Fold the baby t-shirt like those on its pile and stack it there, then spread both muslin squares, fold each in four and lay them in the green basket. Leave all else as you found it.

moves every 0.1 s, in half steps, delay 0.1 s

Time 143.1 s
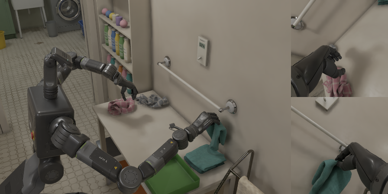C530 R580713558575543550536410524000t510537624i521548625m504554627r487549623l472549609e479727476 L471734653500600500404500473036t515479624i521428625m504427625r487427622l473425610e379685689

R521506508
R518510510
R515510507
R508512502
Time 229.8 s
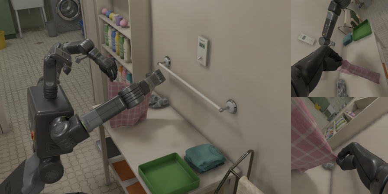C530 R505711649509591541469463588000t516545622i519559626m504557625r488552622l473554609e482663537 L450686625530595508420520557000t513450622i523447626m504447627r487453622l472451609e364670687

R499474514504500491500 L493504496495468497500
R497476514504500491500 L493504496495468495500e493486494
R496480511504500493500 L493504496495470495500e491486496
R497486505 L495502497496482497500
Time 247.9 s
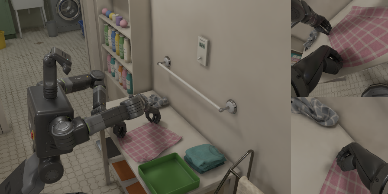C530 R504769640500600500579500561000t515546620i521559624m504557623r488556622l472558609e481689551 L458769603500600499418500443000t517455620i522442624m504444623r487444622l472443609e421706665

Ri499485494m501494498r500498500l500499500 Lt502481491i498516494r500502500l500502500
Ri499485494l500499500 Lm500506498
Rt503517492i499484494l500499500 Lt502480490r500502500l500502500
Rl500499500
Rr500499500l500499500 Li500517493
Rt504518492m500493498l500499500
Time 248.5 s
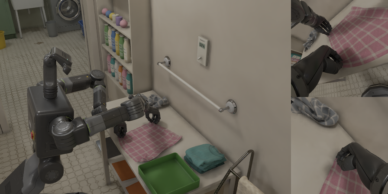C530 R504769640500600500579500561000t515548620i522558625m504557624r488554622l472555609e481689551 L458769603500600499417500444000t516455621i519442625m504445624r487448622l472446609e421706665

hold
Rt504518491i498484494r500499500l500499500
R498500498m500492497l500499500 L500500502
R500494498r500499500 L500494502
R503488496t504518491r500499500l500499500e506506493 L502488502
R503482496t504519490i497484493r500499500e506508489 L504484501
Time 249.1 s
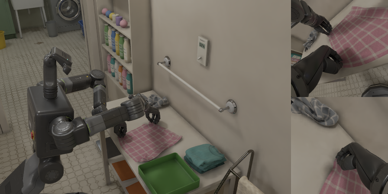C530 R504768640500600499579500561000t515548620i523557625m504557625r488553622l472554609e481689551 L458768604500600499418500443000t516455621i519442625m504445624r487448622l472446609e420706665

R503480496m501492496r500499500e506506489 L504480501t503479490
R506470493500498500500i498483493 L502470500500504500500
R508462489500496500500 L500462500500508500500i501518493m500506497
R512454490500494500500 L502456500500512500500r500501500l500501500
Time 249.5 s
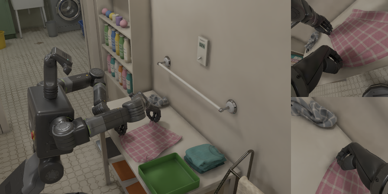C530 R506762638500600499578500562000t514548620i521557625m504557625r488552622l472554609e483688548 L459762604500600499416500446000t516455621i520441625m504445624r487448622l472446609e420703667

R510458490 L500460500500512500500
R508472491500498500500 L500474500i498519493
R501488496 L498488498
hold
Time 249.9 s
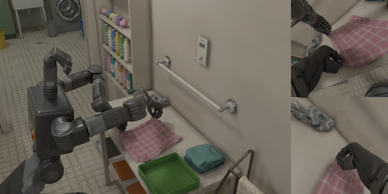C530 R507757637500600499577501564000t514548621i522557625m504557625r488552622l472554609e484685545 L459757604500600499413500450000t516454621i521442626m504445624r487449622l472447609e418699668

Lt503479489m501507497
Lr500501500
Li500519492
Ll500501500
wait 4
R506470491502498498500 L504470493500506498500e502476498
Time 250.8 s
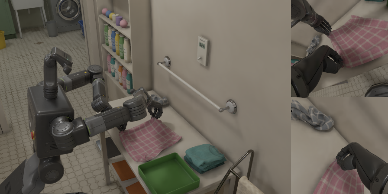C530 R507757637500600499577501564000t514548621i522557625m504557625r488552622l472554609e484685545 L460757604500600499413500450000t516455621i520442626m505446624r487450622l472448609e418699668

R512442480 L507442485501512496500e502458498
R518424471503498496500 L511426478501516496500
R519424469 L512426474501516496500
R521426468e506462462 L514426472501516496500
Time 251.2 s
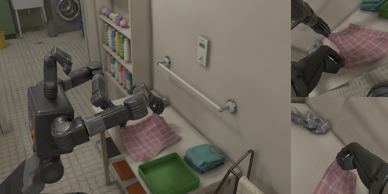C530 R510746633502600501576498565000t514548621i522557625m504557625r488552622l472554609e486680540 L461746601502600499409502458000t516455621i520442626m505446624r487450622l472448609e419693668

R524426464502498498500e506462460 L516426471501516496500
R525426458e506464452 L517426467501516496500
R525426456502498498500e505470454 L516428462501516496500
R526428452e504472452 L519428457501516494500
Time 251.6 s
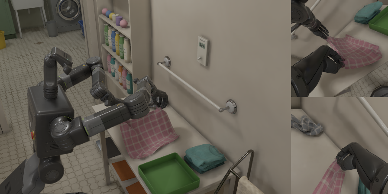C530 R515731626503600502575497566000t514548621i522557625m504557625r488552622l472554609e487672532 L465731595505600500405505468000t516455621i520442626m505446624r487450622l472448609e421684665

R529430451500498498500e502472451 L522430455501516494500
R529432449503498496500 L522432453501516496500
R529432447 L522432452501516496500
R530436443500498498500 L523436450499514496500
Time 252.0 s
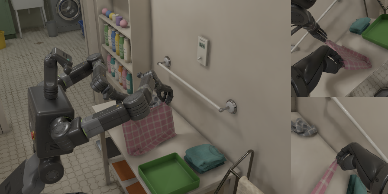C530 R522717616504600504574494567000t514547621i522557625m504557625r488552622l472554609e487666521 L470717586508600500402508480000t516455621i520442626m505446624r487450622l472448609e424676659

R533436439500498498500 L525438448499514496500e514462460
R531440439502498498500 L525442446501516496500e514466462
R531442437 L526442444501516494500
R531446437503498496500 L524446442499516494500
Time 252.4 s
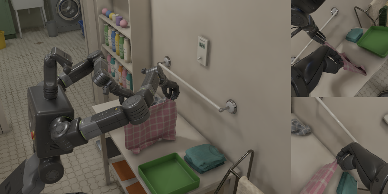C530 R529704604505600505573493567000t514547621i522557625m504557625r488552622l472554609e487663510 L476705575511599500401510491000t516455621i520442626m505446624r487450622l472448609e428669651

R534450436 L527450440499516496500
R531452437e491492455 L527454440501516496500
R531456437500500498500 L527456440501516494500
R530460435503498496500 L525460440499516494500e510478453
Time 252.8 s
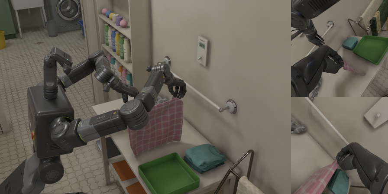C530 R536695590507600506573491568000t514547621i522557625m504557625r488552622l472554609e486662499 L482695562513599499401513502000t516455621i520442626m505446624r487450622l472448609e432665641

R530464435 L525464440499516494500e500460451
R530468435500498498500l500499500 L525470440501516496500e492450451
R526474442500498498500 L524474446499514496500e489452453
R518482465 L515482466499508496500e492470470
